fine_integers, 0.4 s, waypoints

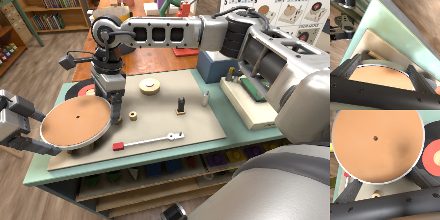R 457 -54 65, -3 33 -94, 100 8 0, 106. L 443 96 65, 2 -32 -95, 100 9 0, 107. Base. Head -32 48. Camera 107 -42 390, 57 -35 -74, -53 -85 0
45662,-5431,6493,-19504,-21142,-3244,10642,44285,9630,6462,19490,21247,-3297,10670,0,0,0,-5580,8361

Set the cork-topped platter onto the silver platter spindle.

51791,-9755,14325,-19383,-21085,-3441,10574,50475,4340,14303,19328,21115,-3420,10600,-5,4,2,-5551,8363
